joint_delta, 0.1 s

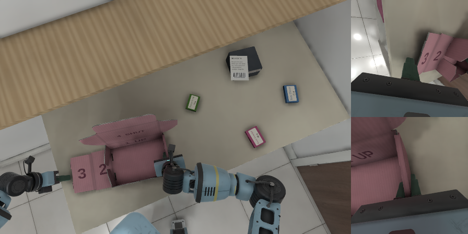R joints 69 36 -77 116 23 -83 74, 467 -126 28, 50 3 -87, 4 -100 -1, 9. L joints 82 64 -86 98 103 -54 24, 450 290 27, 0 -50 -86, 4 -86 50, 0. Torso joints 437. Base. Camera 365 -133 1069, 24 -5 -97, -18 -98 1

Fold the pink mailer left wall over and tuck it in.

R494503495497481513504491 L495474496503473515533500
